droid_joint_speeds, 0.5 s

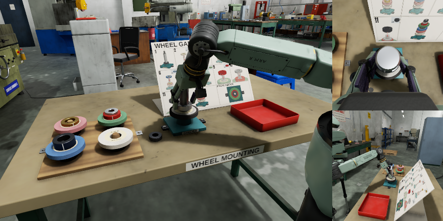R joints 71 98 -71 119 -102 86 -121, 748 -95 88, 52 -9 -85, -18 -98 0, 55. Torso joints 543. Base. Camera 188 247 359, 81 -40 -42, -45 -89 -3

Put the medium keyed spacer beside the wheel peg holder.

[-0.07, 0.22, 0.28, -0.26, 0.29, 0.17, -0.13, 0.62, 0.002, 0.000, 0.000, 0.000]
